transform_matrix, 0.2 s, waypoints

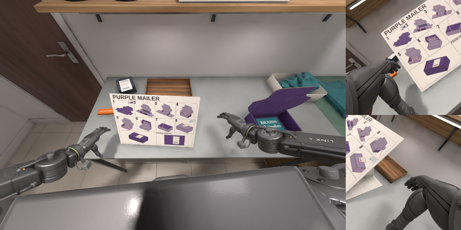R 356 -282 143, 22 22 -95, 95 17 26, 81, tips 13 -15 100, 18 93 101, 4 94 103, -11 95 100, -24 92 83. L 335 294 128, 17 -20 -96, -96 17 -21, 81, tips 12 22 97, 17 -101 97, 3 -102 98, -11 -103 95, -24 -98 78. Base. Head -6 57. Camera 121 -6 661, 54 -5 -84, -10 -100 0
right matrix: -0.215 0.951 0.221 0.356 0.962 0.167 0.216 -0.282 0.168 0.259 -0.951 0.143; gripper: 0.081; thumb: 0.013 -0.015 0.100; index: 0.018 0.093 0.101; middle: 0.004 0.094 0.103; ring: -0.011 0.095 0.100; little: -0.024 0.092 0.083
left matrix: -0.206 -0.964 0.170 0.335 -0.964 0.170 -0.205 0.294 0.169 -0.206 -0.964 0.128; gripper: 0.081; thumb: 0.012 0.022 0.097; index: 0.017 -0.101 0.097; middle: 0.003 -0.102 0.098; ring: -0.011 -0.103 0.095; little: -0.024 -0.098 0.078
base: 0.000 0.000 0.000
head: -0.098 1.002

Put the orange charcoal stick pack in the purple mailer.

right matrix: -0.215 0.951 0.221 0.356 0.962 0.167 0.216 -0.283 0.169 0.259 -0.951 0.143; thumb: 0.013 -0.016 0.100; ring: -0.011 0.094 0.100; little: -0.023 0.091 0.083
left matrix: -0.200 -0.966 0.163 0.345 -0.966 0.166 -0.199 0.297 0.165 -0.197 -0.966 0.127; thumb: 0.011 0.021 0.096; middle: 0.003 -0.101 0.098; ring: -0.011 -0.102 0.095
